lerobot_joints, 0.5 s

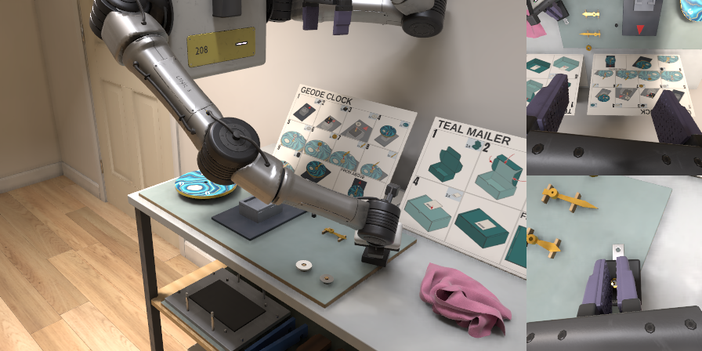R joints 52 1 -84 43 -70 62 -96, 499 96 55, -35 63 -69, 87 49 0, 10. L joints 83 35 -49 144 -64 113 12, 275 145 503, 1 -5 -100, -98 18 -2, 94. Torso joints 584. Base. Camera 1006 -779 670, -64 64 -42, 70 71 1
{"right_j1.pos": 52.5, "right_j2.pos": 0.8, "right_j3.pos": -83.5, "right_j4.pos": 43.4, "right_j5.pos": -70.1, "right_j6.pos": 62.1, "right_j7.pos": -95.7, "right_grip.pos": 10, "left_j1.pos": 82.5, "left_j2.pos": 34.5, "left_j3.pos": -49.0, "left_j4.pos": 143.9, "left_j5.pos": -64.5, "left_j6.pos": 113.5, "left_j7.pos": 12.2, "left_grip.pos": 100, "t1.pos": 583.9, "forward.pos": 0.0, "left.pos": 0.0, "turn_left.pos": 0.0}

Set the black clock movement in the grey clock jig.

{"right_j1.pos": 53.2, "right_j2.pos": 3.2, "right_j3.pos": -83.9, "right_j4.pos": 48.8, "right_j5.pos": -70.6, "right_j6.pos": 61.0, "right_j7.pos": -91.8, "right_grip.pos": 0, "left_j1.pos": 82.5, "left_j2.pos": 34.5, "left_j3.pos": -49.1, "left_j4.pos": 143.9, "left_j5.pos": -64.6, "left_j6.pos": 113.5, "left_j7.pos": 12.2, "left_grip.pos": 100, "t1.pos": 583.9, "forward.pos": -0.1, "left.pos": 0.0, "turn_left.pos": 0.0}
